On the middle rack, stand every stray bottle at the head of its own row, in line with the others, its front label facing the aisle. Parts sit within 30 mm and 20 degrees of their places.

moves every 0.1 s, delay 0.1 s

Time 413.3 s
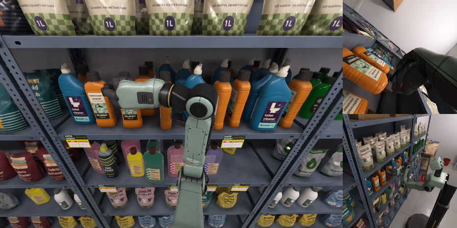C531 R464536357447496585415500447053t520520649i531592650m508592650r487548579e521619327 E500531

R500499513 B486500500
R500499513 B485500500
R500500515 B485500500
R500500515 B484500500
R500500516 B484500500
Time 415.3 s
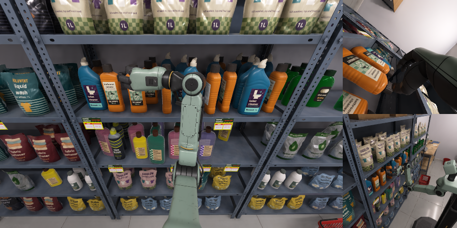C531 R464536389447496585415500447053t520520649i531592650m508592650r487548579e517614330 E500531

R500500508 B493500500
R500500506 B494500500
R501500505 B495500500
R501500504 B496500500
hold
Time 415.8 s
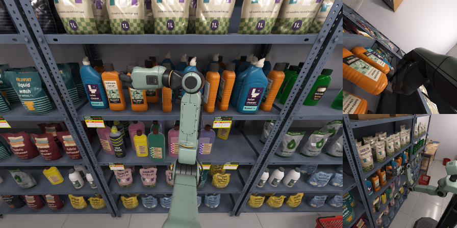C531 R464536393447496585415500447053t520520649i531592650m508592650r487548579e516613330 E500531

R500500501
hold
hold
hold
R500503499500501500500
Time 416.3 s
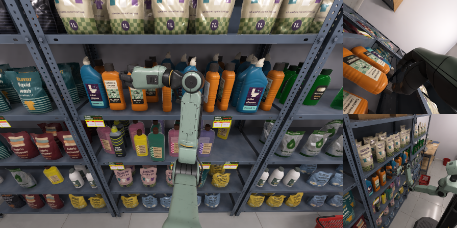C531 R464536394447496585415500447053t520520649i531592650m508592650r487548579e516613330 E500531

R501509498500503500500
R501520496500507500500
R502530494500511500500
R502540491500514500500
R503547490500516500500
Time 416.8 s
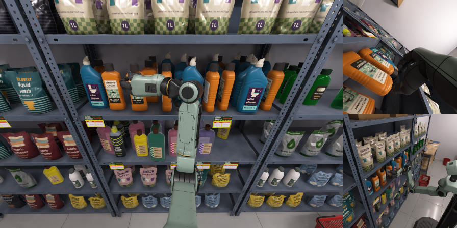C531 R465544392456496590410500456053t520520649i531592650m508592650r487548579e514622326 E500531

R503550490500517500500
R503550490500518500500
R503549490500518500500
R503547490500517500500
R504547490500516500500
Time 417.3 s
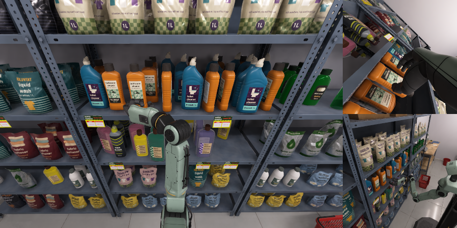C531 R469572387488496599401500488053t520520649i531592650m508592650r487548580e505649303 E500531

R504548491500517500500
R504549492499518500500
R503550493499518500500
R503549495500517500500
R503546499500516500500
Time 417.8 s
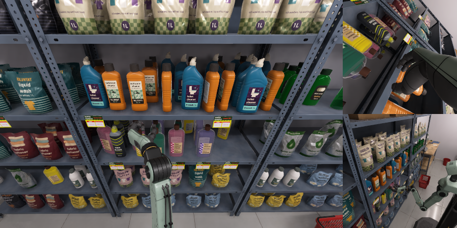C531 R472599383521497598402500521053t520520649i531592650m508592650r487548580e498666271 E500531

R501540504500514500500
R500531510500512500500
R500521513500508500500
R500511511500504500500
R500505506500502500500
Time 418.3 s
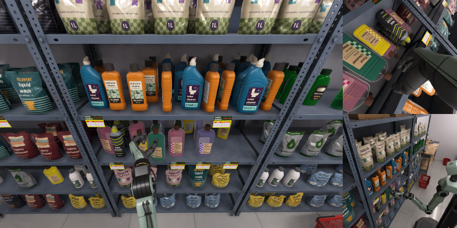C531 R474618385544496590410500544053t520520649i531592650m508592650r487548580e497669257 E500531

hold
hold
hold
R500500501
R500500502
R500501504
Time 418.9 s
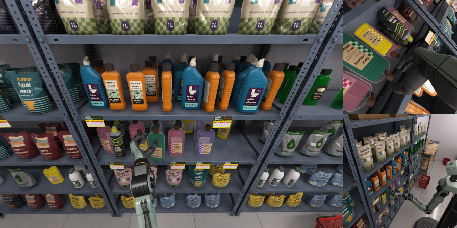C531 R474619387546496589411500546053t520520649i531592650m508592650r487548580e497669257 E500531

R501502509500501499500
R502503516
R503503522500501500500
R506503526500502501500
R508502524t500504500i499496500m500497500
